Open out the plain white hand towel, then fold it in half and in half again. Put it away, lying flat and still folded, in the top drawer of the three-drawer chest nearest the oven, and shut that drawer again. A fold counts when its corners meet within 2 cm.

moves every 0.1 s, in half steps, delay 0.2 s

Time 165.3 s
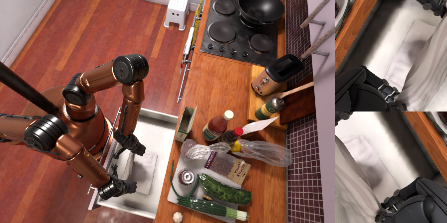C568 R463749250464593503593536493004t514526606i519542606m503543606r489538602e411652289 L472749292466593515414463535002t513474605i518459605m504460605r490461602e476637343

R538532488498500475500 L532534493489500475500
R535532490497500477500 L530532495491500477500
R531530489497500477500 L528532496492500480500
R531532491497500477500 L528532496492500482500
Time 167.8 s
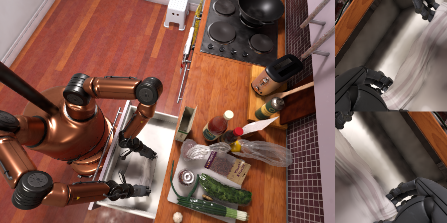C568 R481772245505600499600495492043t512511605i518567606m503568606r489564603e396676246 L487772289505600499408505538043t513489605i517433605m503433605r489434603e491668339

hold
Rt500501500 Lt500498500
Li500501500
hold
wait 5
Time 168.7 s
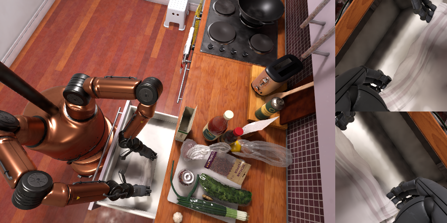C568 R481772245505600499600495492046t512510604i518569605m503569606r490569602e396676246 L487772289505600498408505538047t512490604i518432605m503431605r490431602e491668338

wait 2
R500496500 L500498500
R500486500e503484507 L498486500
R500474502e504472511 L498474501
R498468501e503466513 L498468501
R498466500e503464515 L498468501
R498466500e504464517 L498466501
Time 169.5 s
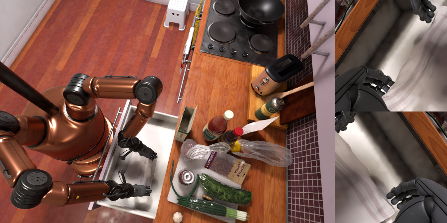C568 R481770245505600499600495492046t512510604i518569605m503569606r490569602e397673247 L487769289505600498408505538046t513490604i518432605m503431605r490431602e491665339

R498470500e502466517 L498470501
R498480500e504480511 L500480502
Re503494505
hold
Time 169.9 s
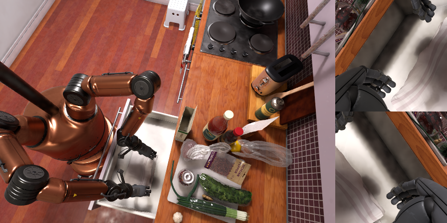C568 R480762245505600499600495492046t512510604i518569605m503569606r490569602e397665251 L486762289505600498408505538046t513490604i518432605m503431605r490431602e488658340

hold
R503506505t500501500m500499500r500498500 L507502496r500502500
R509510506501498502500t501507500i500496500m500498500e533496543 L516506493501500502500t500494500i500503500m500501500
R511516507501500506500t500501500i500499500m500499500e548492567 L523512491503500505500t500498500i500502500m500502500
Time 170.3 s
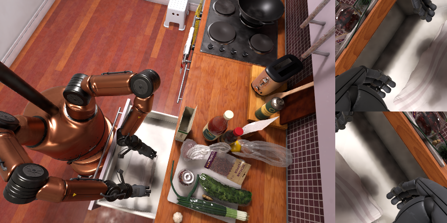C568 R480762245505600499600495492046t512510604i518569605m503569606r490569602e397664251 L486762289505600498408505538046t513490604i518432605m503431605r490431602e488657341

R514516509499500506500t501508499i500495500m500497499e542502559 L522516493501500506500t500493499i500504500m500502500
R507524506t500499500i500500501m500499500 L513522495501500504500t500501500i500500501
R502524500500500502500i500501500 L505524497i500499500
R499526498 L500526498i500499500
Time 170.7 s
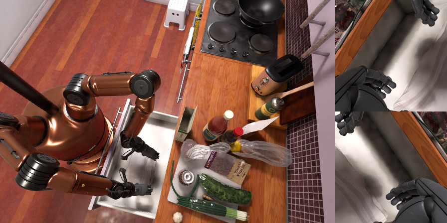C568 R482765246502600500600498492040t513514604i518566605m503567605r490567602e405665261 L490764287501600499408502538041t513487604i518434605m503433605r490433602e488658341

R500526500 L500526500500500502500
R500522498 L500522502
R500516500500500502500 L500516500
R500510500 L500508500
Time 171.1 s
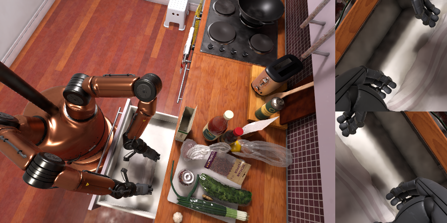C568 R483771246501600500600499492041t513513604i518567605m503567606r490567602e407669261 L491770287500600500408500538042t512488604i518434605m503433605r490433602e490663340

hold
Ri500499500
hold
Rt500505500i500495500m500494500r500495500 Lt500495500i500505500m500505500r500505500
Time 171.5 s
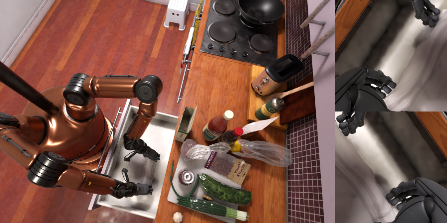C568 R483773246500600499600500492042t513512604i518567605m503567606r490567602e408671263 L491772287500600500408500538042t512488604i518434605m503433605r490433602e491665339

Ri500495500 L500502502
Ri500495500m500494500r500495500 L500504500t500495500i500505500m500505500r500506500
R500500500t500504500i500495500m500494500r500495500 Lt500496500i500505500m500504500r500506500
Rt500504500i500495500m500494500r500495500 Lt500496500i500505500m500504500r500506500
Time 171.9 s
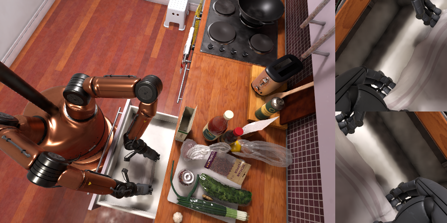C568 R483773246500600499600500492035t513515605i518563605m503562606r490564602e408671263 L491772287500600500408500538036t513485605i518437605m503437605r490437603e491666339

Rt500504500i500495500m500494500r500495500 Lt500496500i500505500m500504500r500506500
Rt500505500i500495500m500494500r500495500 Lt500495500i500505500m500504500r500506500
Rt500505500i500495500m500494500r500495500 Lt500495500i500505500m500504500r500506500
Rt500505500i500495500m500494500r500495500 Lt500495500i500505500m500504500r500506500
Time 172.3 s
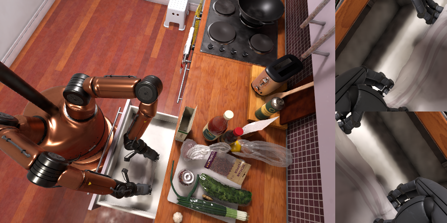C568 R483773246500600499600500492025t513519605i518557605m503555606r490558602e408671263 L491773287500600500408500538026t513481605i518443605m503442605r490444603e491666339

Rt500506500i500494500m500494500r500495500 Lt500495500i500505500m500504500r500506499
Rt500506500i500494500m500494500r500495500 Lt500494500i500506500m500504500r500506499
Rt500507499i500494499m500493499r500495500 Lt500494499i500506499m500505500r500506500
Rt500508499i500493499m500493499r500495500 Lt500493499i500507499m500505500r500505500
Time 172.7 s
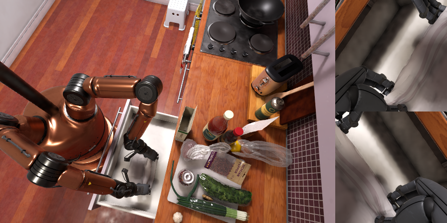C568 R483773246500600499600500492015t513523605i518552606m503549606r490552602e408671263 L491773287500600500408500538017t513477605i518448606m503446605r490451602e491666339

Rt500507499i500494500m500493499r500495500 Lt500493500i500507500m500505500r500505500
Rt500503499i500494500m501493499r500495500 Lm500506500r500506500
Ri500492498m501497498r500495500 Lt500498499i500509498m500506499
Rt501510498i499495498m501495498r500494500 Li499509497m500507499
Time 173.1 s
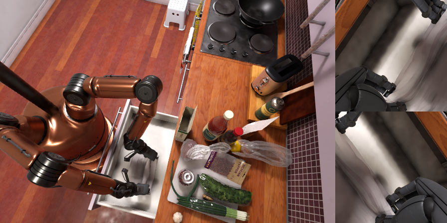C568 R483773246500600499600500492008t512524606i518547606m502544607r490545602e408671263 L491773287500600500408500538010t513474605i518452606m503451606r489458602e491666339

Rt501519495i499492497m501494497 Li499504499m500507499
Rt502526492i498489495m501492496 Lm500506499
Rt502527490i499487494m501491495 Lt500491498i499504499m500502499
Lt501483496i499509497m501503498
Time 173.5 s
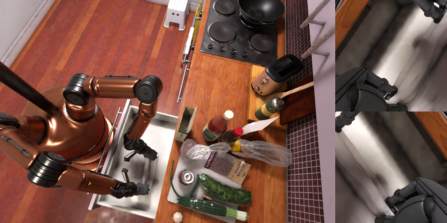C568 R483773246500600499600500492007t512524605i518544606m503542607r489539603e408671263 L491773287500600500408500538008t513477606i518456606m503456606r489462602e491666339

R500498500 L500498502t502475492i499513494m501506496
R500486500500500498500 L500486502t502474491i499514494m501507496
R500472500i494490496 L500470500
R500464498 L500462500500500498500t502475491
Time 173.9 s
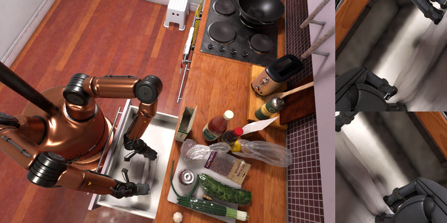C568 R483773246500600499600500492005t514525605i522542605m506543607r489539603e408671263 L491772287500600500408500538006t513475605i519457606m504457606r489462602e491666339

R502462500500500498500 L500462502i501515494
R502462499t502525491i499487494 L500464500500500498500
R500466498 L500466500m500508496
R500478500 L500478500t501474490
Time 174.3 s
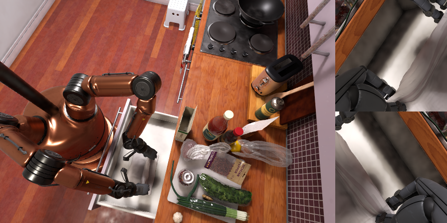C568 R483766246502600500600498492005t513526605i516544606m506543607r489538603e407666264 L491765287501600500408500538005t513474605i516456606m504457606r489462602e489659341

L500492500498500500500
Lm501508496
hold
hold
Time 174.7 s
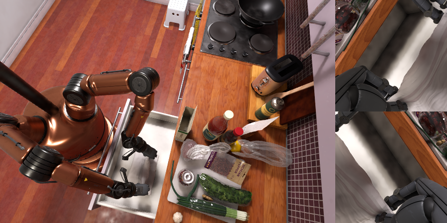C568 R483761246502600500600498492005t513526605i520543606m506543607r489538603e407662266 L491761287501600500408501538004t514474606i520458606m503458606r489462602e487655341

hold
hold
R498512501499498494500e472518442 L493506503499500496500
R498514501500498490500e444538397 L489510504496500491500
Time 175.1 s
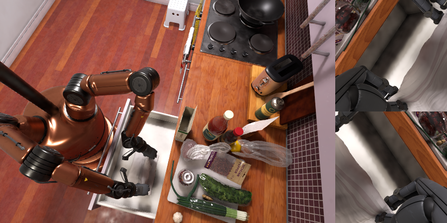C568 R483762246502600500600498492005t514526605i520543606m506543607r489538603e407662267 L491761287501600499408502538004t515474606i520457606m504458606r489462602e487655342

R497512497501500488500e427562381 L485512501496500489500
R501506496499500487500e429574399 L485514503495500487500
R503506495497502485500 L487516505495500487500
R502516499500500484500 L487520505495500487500
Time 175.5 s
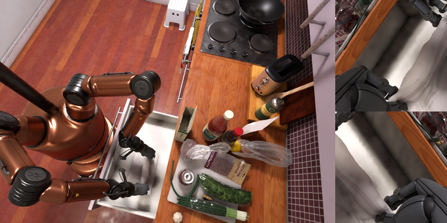C568 R483765247507600500600493493005t514526605i520543606m506544607r489538603e398669249 L490763287507600498408507538004t515474606i520457606m504458606r489462602e489659340

R499522498500500482500 L487522505494500488500
R495520497499500487500 L487520505
R492516500499500494500 L487516505
R489512502 L487514505501500502500
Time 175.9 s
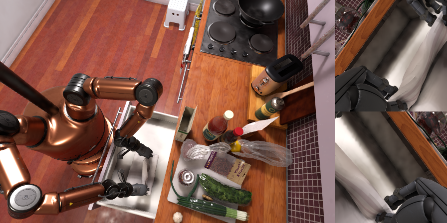C568 R483769246520598499598480493005t514527605i520544606m506544607r489538603e386687237 L487768288517598493409518537004t515474605i520457606m504457606r489462602e491668337

R485512503500500502500 L487514505503500507500
R485510503499500504500 L487512505504500507500
R485510503501500504500 L486512507504500507500
R487510501501500504500 L488510506504500507500
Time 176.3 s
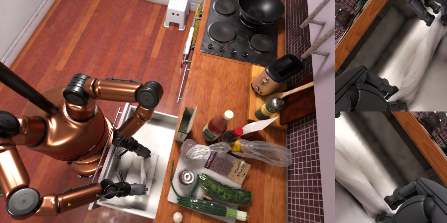C568 R481771247520598498598479493005t514527605i520544606m506544608r489538603e383692234 L484770288514599494409516537004t515474605i520457606m504457606r489462602e492672336

R489508502 L490510506504500507500
hold
R496504499500500502500
hold
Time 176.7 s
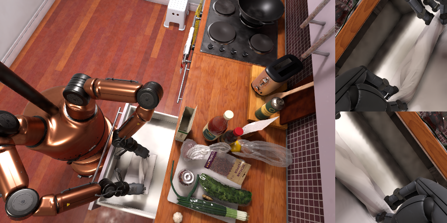C568 R479773247519598499598481493005t514527605i520544606m506544608r489538603e382692234 L481772289510599496408511538004t515474606i520457606m504458606r489462602e492672336

hold
hold
R498490500501500504500 L499492504501500504500
R496476501500500508500 L499478504503500505500
R491464502499498512500 L497466503503500507500
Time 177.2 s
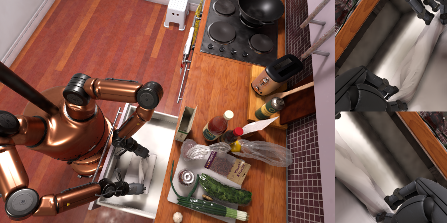C568 R479773247518598499598482492005t514527605i520544606m506544607r489538603e382692234 L481772289510599496408511538004t515474606i520457606m504458606r489462602e492672336

R489458504501498515500 L495458503504500509500
R487458505502500517500 L495460503506500512500
R482464506502500519500e535402551 L491466504507500514500
R480464506500500518500e534410557 L489468504507500516500
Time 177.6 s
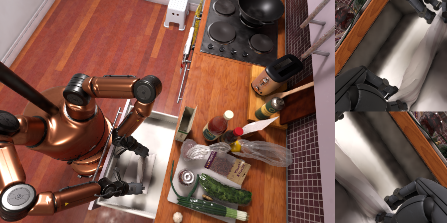C568 R476765248509600499599491493005t514526605i520544606m506544607r489538603e385679236 L481764289504600499407505538004t515474606i520457606m504458606r489462602e490663338

R479460503499500520500e511438533 L485464503506502518500
R472460506500500525500 L481462504508500520500
R465462508504500528500 L476464505510500521500
R461464509503500531500 L472466508511500525500
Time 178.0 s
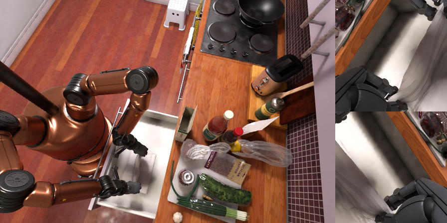C568 R472757249494600499600506492005t514526605i520543606m506544607r489538602e390662246 L478757290492600503408491538004t515474606i520458606m504458606r489462602e485652341

R458468511503500533500i497488495 L467468509512500529500i496514494
R454474512503500533500 L465474508514500530500
R457482510503500530500 L466482506512500527500
R465486508502500525500 L470486505509500523500
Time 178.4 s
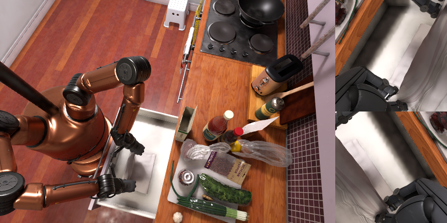C568 R462750251472596502596528492005t514525606i520543606m506543607r489538602e387658244 L471750292473596511411471536004t515475606i520458605m504458605r489462602e478640343

R478492505502500517500 L481490504505500515500
R491496504
L498500501501500502500t501472490
R500498500500500502500
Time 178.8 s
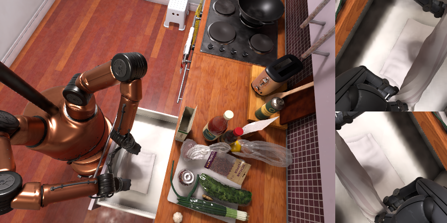C568 R456747253457590503590543493005t514525606i521542605m506543607r489538602e386657244 L465747293460590516417457534004t515475606i521459605m504459605r489462602e475636344

hold
hold
Lm500508497
hold
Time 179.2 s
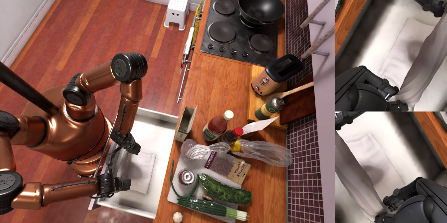C568 R455747253457590503590544493005t514525606i521542605m506543607r489538602e386657245 L465747293459590517417456534004t515475606i521459605m504459605r489462602e475636344

R500502500
Li495513494
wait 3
R511504496500500492500 L508504500496500493500
R524508493498500481500 L519508498494500482500
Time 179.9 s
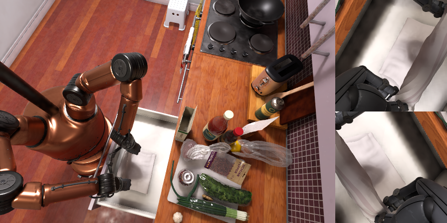C568 R456747253457590503590544493005t514525606i521542605m506543607r489538602e387657245 L465747293459590517417456534004t515475606i520459605m505459606r489462602e475636344

R531514491498500473500 L526514496491500475500
R535520490497500469500 L530522495488500471500
R539528491498500465500 L531528497487500468500
R540532489498500465500 L532530495485500468500
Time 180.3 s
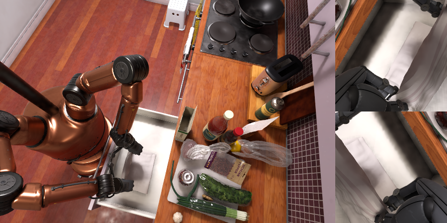C568 R461750251471596502595529492005t514525606i521542605m506543607r489538602e386658244 L470750292472595512412470536004t515475606i521458606m505459606r489462602e476637343

R531528491497500470500e521500517 L526528496488500473500
R524522493497500477500e517502514 L519524496491500477500i495515493
R522524495499500479500e507522496 L519522498492500480500
R524528495499500479500e486560462 L521526499492500482500m499509495
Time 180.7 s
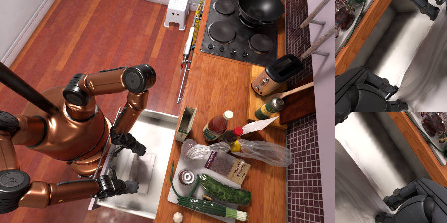C568 R470756249494600500600506492005t514526605i521543606m506544607r489538602e389659246 L476756291493600503408493538004t515474606i521457606m505458607r489462602e483647340

R527530492500500475500e465594439 L521530497492500480500
R525530487498500473500e455610438 L522530495492500480500
R521528488497500477500e459608454 L517530496492500480500t501474490
R512528493498500481500 L508528500493500484500i496517492
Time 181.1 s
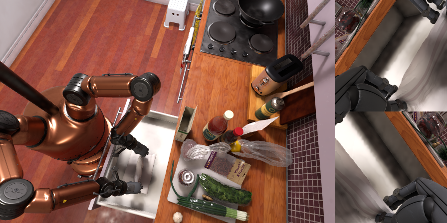C568 R475762249507600500599493493005t514526605i521543606m506544608r489538602e387670240 L481761290506600498408507538003t515473606i520456606m503458607r489462602e488658338

R503528497499500487500 L501526502496500491500
R494524499499500496500m498488494e489534493 L495522503500500500500i496518492
R492518500500500502500e500510500 L491518504503500507500
R487516501499500506500e505494503 L488516506506500512500
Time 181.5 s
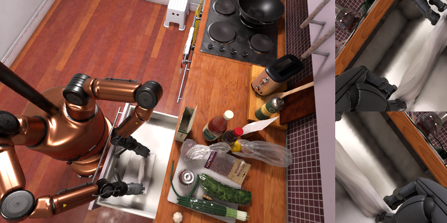C568 R478769247521598499598479493005t514527605i521544606m506545608r489538603e380690232 L483767289517598493409518538003t514472606i519455606m502458607r489462602e491669335

R487512501499500506500i495487494 L488514506505500513500
R487512501501500506500 L491514504506500512500
R489512502501500506500t502525491i497486494 L493512504506500510500
Ri500485494
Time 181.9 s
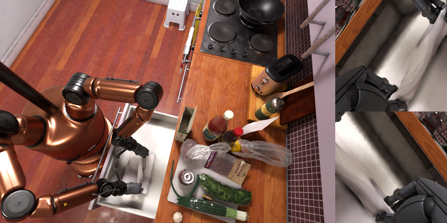C568 R476772248518598499598482493004t513527605i518545606m501543607r489538602e380690233 L481771290510599496408511538003t515472606i520455606m502458607r489462602e492670335

hold
hold
hold
R512504494499500504500 L512504501501500502500
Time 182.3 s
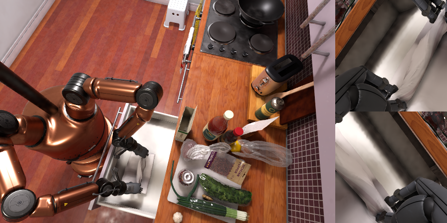C568 R475773248517599499598483492004t514527605i519545606m501543607r489538602e381689233 L480772290507600497408508538003t514472606i519455606m502458607r489462602e492670335

R527506492500500508500i498484493 L527504498501500504500
R535504490500500510500 L536504496503498505500
R535504492500500510500t501525490 L536502494503498505500
R532504493500500508500t501526490m503489495 L535500492
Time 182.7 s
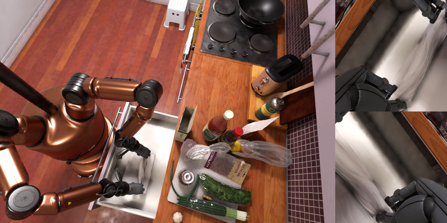C568 R478774247513599500599487492004t514527606i520544606m501543607r489538602e385687236 L484772289506600498408506538003t514472606i520455606m502458607r489462602e492669336

R532502493501500506500t500526490 L532500493501500502500
R524500495499498504500 L521500497
R511498496m499489494
hold
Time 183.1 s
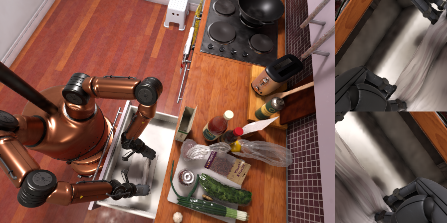C568 R485774246507600500599493492004t516527606i522544606m505543608r489538602e398680247 L491772288504600499407504538003t514472606i519455606m502458607r489462602e491666337

hold
R498492501 L498490501500500502500
R493480503500500502500 L496480501
R489468502501500504500 L491470502501500502500
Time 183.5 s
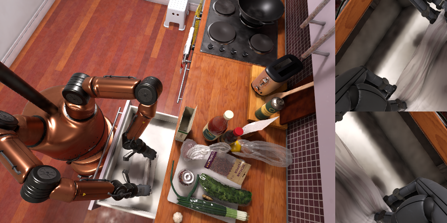C568 R486773245507600499599493493004t516527606i522544606m506543608r489538602e401678251 L491772288503600499407503538003t514472606i519455606m502458607r489462602e491666338

R487460505501500506500 L487462503
R481456510499500512500e534430582 L480458506504500509500
R471458510500500518500e537436599 L474460504507500516500
R467454509501500521500e529446595 L468458505506500518500
